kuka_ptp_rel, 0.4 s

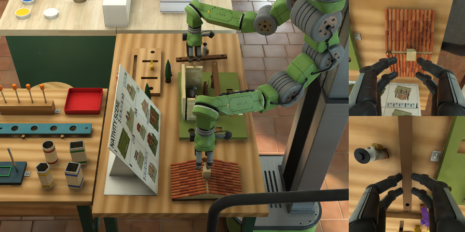R joints 20 -23 52 64 143 113 26, 412 -319 47, 0 0 -100, -12 99 0, 16, tips 18 -16 146, 18 16 145, -18 16 146, -18 -16 146. L joints 26 -25 60 69 47 -130 -68, 405 356 125, 0 0 -100, -2 100 0, 41, tips 18 28 147, 18 -29 146, -18 -29 146, -18 29 147. Torso joints 822. Base. Camera 517 1375 1383, -1 -70 -71, -100 1 1

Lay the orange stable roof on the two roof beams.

R: PTP_REL {A1 -4.53, A2 -3.85, A3 15.98, A4 -1.02, A5 -10.78, A6 17.86, A7 -24.94}
R: GRIP(0.7)
L: PTP_REL {A1 -0.03, A2 0.77, A3 -1.62, A4 1.32, A5 0.51, A6 -0.79, A7 0.55}
L: GRIP(40.9)
